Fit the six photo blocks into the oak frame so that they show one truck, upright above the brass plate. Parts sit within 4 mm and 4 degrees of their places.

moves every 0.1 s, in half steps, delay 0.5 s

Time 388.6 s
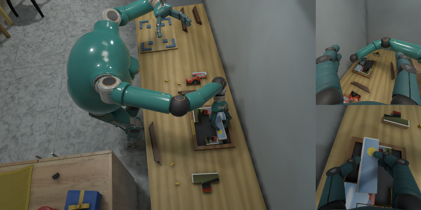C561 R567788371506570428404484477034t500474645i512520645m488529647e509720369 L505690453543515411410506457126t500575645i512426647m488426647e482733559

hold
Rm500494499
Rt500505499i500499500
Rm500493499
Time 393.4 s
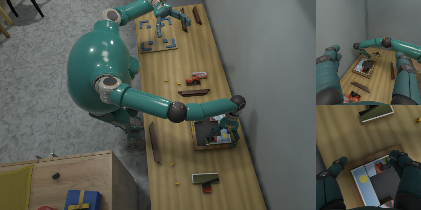C561 R564786350478583449404492528101t500440646i512559647m488559646e506722361 L505690453543514411410506457126t500575645i512426647m488426647e482733559

R467498436513548483500
R469498435512548481500
R469500435510548479500
R468504437508548480500
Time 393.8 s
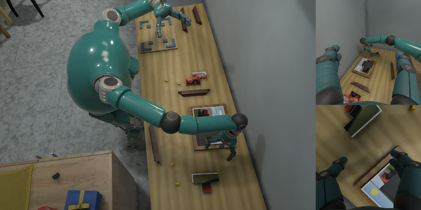C561 R557786335473592473422496562101t500440646i512559647m488559646e499721349 L505690453543514411410506457126t500575645i512426647m488426647e482733559

R468508439506546480500
R471512443504544481500
R475516450502536483500
R479518460503530485500
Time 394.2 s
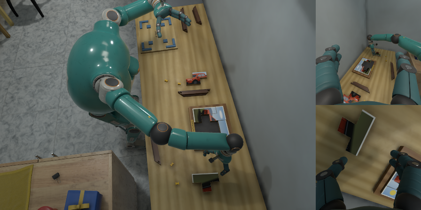C561 R550786321480597490450498586101t500440646i512559647m488559646e489719336 L505690453543514411410506457126t500575645i512426647m488426647e482733559

R486518472502522489500
R490516482501514494500
R494514491
R497508497500502500500
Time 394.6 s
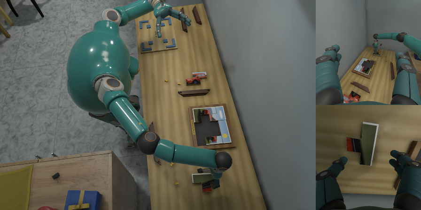C561 R544788308493600499481500598101t500440646i512559647m488559646e477717326 L505690453543514411410506457126t500575645i512426647m488426647e482733559

R500504498
R500502500
hold
hold
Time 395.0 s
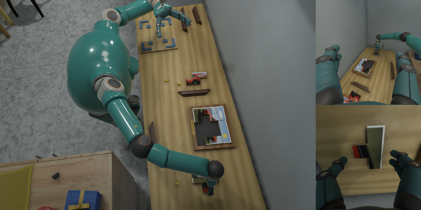C561 R541792303500600501495499600101t500440646i512559647m488559646e471717322 L505690453543514411410506457126t500575645i512426647m488426647e482733559

hold
R496514501
R493528504500498500500
R495534503
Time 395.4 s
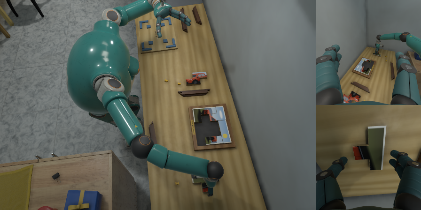C561 R541793303500600501496499600101t500440646i512559647m488559646e471717322 L505690453543514411410506457126t500575645i512426647m488426647e482733559

R498532500t500503500i500496500m500496500
R500526500t500507501i500495501m500495501
R500516500t500503500i500497500m500497500e505500503
R500508500t500506501i500495501m500495501
Rt500499500i500500499m500500499
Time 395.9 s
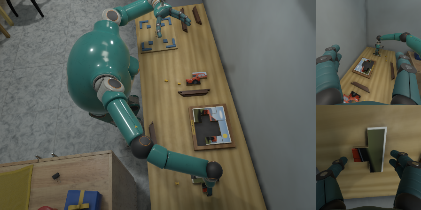C561 R540796303500600501496499600101t500440646i512559647m488559646e471718322 L505690453543514411410506457126t500575645i512426647m488426647e482733559

Rt500503500i500496500m500496500
Rt500500499
Rt500503499i500495500m500495500
Rt500499500i500499500m500499500
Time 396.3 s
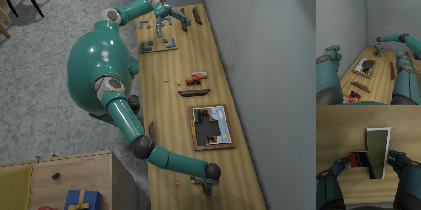C561 R540802303500600501495499600093t500445646i512555647m488555647e472720322 L505690453543514411410506457126t500575645i512426647m488426647e483733559

Rt500508500i500495500m500494500
Rt500518500i500488500m500488500
Rt500524499i500483500m500483500
hold
Rt500524498i500480499m500480499
Rt500523498i500482499m500482499
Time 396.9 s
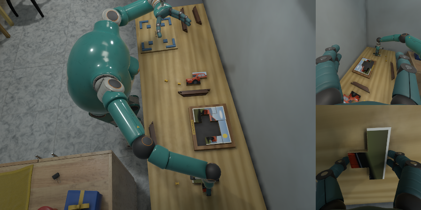C561 R540802303500600501495499600087t500446646i512551647m488551647e472720322 L505690453543514411410506457126t500575645i512426647m488426647e483733559

Rt500521498i500483499m500483499
Rt500519498i500485499m500485499
R500498500t500516499i500487500m500487500
R500490500t500515500i500488500m500488500
R500478502t500514500i500490500m500490500
R505464503500498498500t500513500
R510456506500492500500t500512500i500491500m500491500
R519452514500484500500
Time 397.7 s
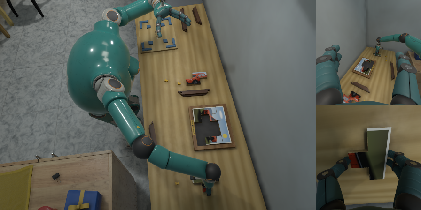C561 R540802303500600501495499600083t500449646i512549647m488549647e472720322 L505690453543514411410506457126t500575645i512426647m488426647e483733559

R530454524500474500500
R539464537500464500500
R543478548500454500500
R543490556500450500500
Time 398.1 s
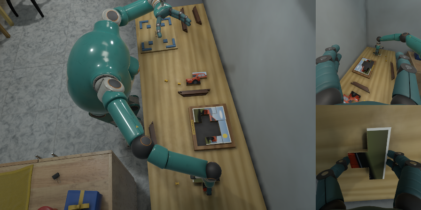C561 R540798304500600501495499600084t500448646i512549647m488549647e471718322 L505690453543514411410506457126t500575645i512426647m488426647e483733559

R538498559500448500500
R528500563498446500500
R521500569500446500500
R512500573500448500500
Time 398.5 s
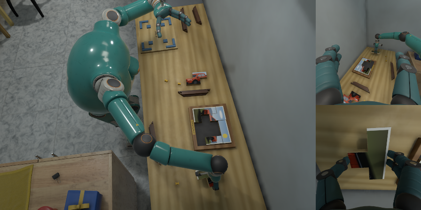C561 R546788309500600501476499597084t500448646i512549647m488549647e474716324 L505690453543514411410506457126t500575645i512426647m488426647e483733559

R505500577500448500500
R497500580500446500500
R488500585502446500500
R478502587502448500500
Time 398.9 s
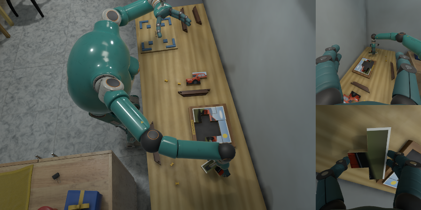C561 R554787322500600500440500580084t500448646i512549647m488549647e480717328 L505690453543514411410506457126t500575645i512426647m488426647e483733559

R472504588500448500500e498486500
R468506585500452502500e500490502
R466508579502458502500
R471512562502468502500
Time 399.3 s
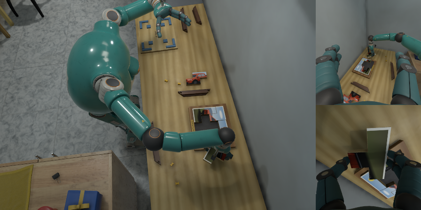C561 R555787338499600500413500550084t500448646i512549647m488549647e482717330 L505690453543514411410506457126t500575645i512426647m488426647e483733559

R479508544500476500500
R487508523500488500500
R494506510
hold
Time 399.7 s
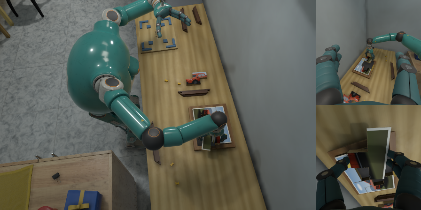C561 R550787357500600500401500513084t500448646i512549647m488549647e482715330 L505690453543514411410506457126t500575645i512426647m488426647e482733559

R500500500500498500500
R500500500
hold
hold
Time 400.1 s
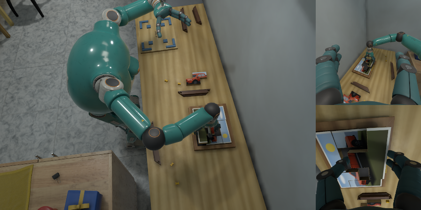C561 R545790367500600500400500494084t500448646i512549647m488549647e482716330 L505690453543514411410506457126t500575645i512426647m488426647e483733559

R498504498
R495508497502498500500
R495512497502496500500
R498512498
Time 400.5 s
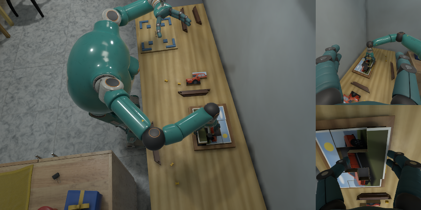C561 R545790367500600500400500493084t500448646i512549647m488549647e482716330 L505690453543514411410506457126t500575645i512426647m488426647e483733559

R498512498
R500510498
R500512500
R500512500
R502510502
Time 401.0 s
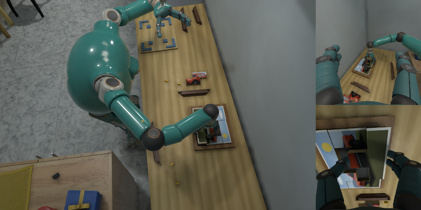C561 R544792367500600501400500492084t500448646i512549647m488549647e481716329 L505690453543514411410506457126t500575645i512426647m488426647e483733559

R505508503500502500500
R502510502
R500510500
R498508498
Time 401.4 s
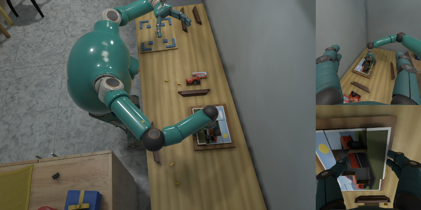C561 R544794367500600501400500492084t500448646i512549647m488549647e481718329 L505690453543514411410506457126t500575645i512426647m488426647e483733559

R498504498t500509500i500494500m500494500
Rt500503500i500498500m500498500
Rt500499500i500501500m500501500
Rt500498500i500502500m500502500
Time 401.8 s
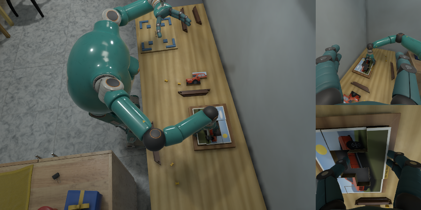C561 R544797367500600501400500492084t500448646i512549647m488549647e482719330 L505690453543514411410506457126t500575645i512426647m488426647e483733559

Rt500497500i500503500m500503500
Rt500496500i500504500m500504500
Rt500496500i500505500m500505500
Rt500498500
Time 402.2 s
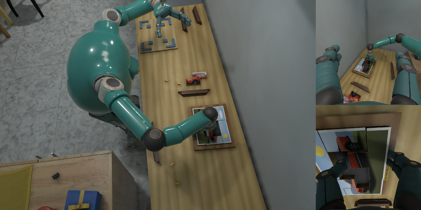C561 R544798367500600501400500492085t500448645i512550647m488550647e482719329 L505690453543514411410506457126t500575645i512426647m488426647e483733559

Ri500502500
hold
hold
hold
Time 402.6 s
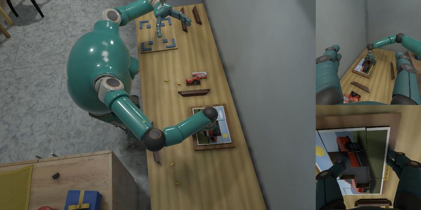C561 R544798367500600501400500492090t500445645i512552647m488552647e482719329 L505690453543514411410506457126t500575645i512426647m488426647e483733559

R500488500
R504478501t500505500i500496500m500496500
R525482503t500506500i500490500m500490500
R546494506i500495500m500495500
R556498510i500495500m500495500
R557498510i500496500m500497500
